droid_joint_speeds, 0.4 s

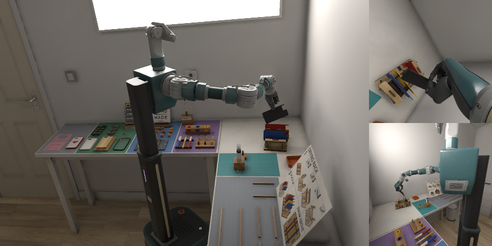R joints 80 58 -88 85 79 -56 -29, 620 -313 217, 9 -40 -91, 62 74 -26, 0, tips 18 37 106, 19 50 107, 7 45 63, -10 43 56, -22 42 51. Torso joints 804. Base. Camera -796 -1478 1115, 49 74 -46, 80 -59 -11

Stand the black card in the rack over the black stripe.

[-0.32, 0.19, 0.28, -0.15, 0.59, 0.52, 0.19, 1.00, 0.000, 0.000, 0.000, 0.000, 0.000, 0.000, 0.000, 0.000, 0.000, 0.000, 0.000, 0.000, 0.000, 0.000, 0.000, 0.000, 0.000, 0.000, 0.000]
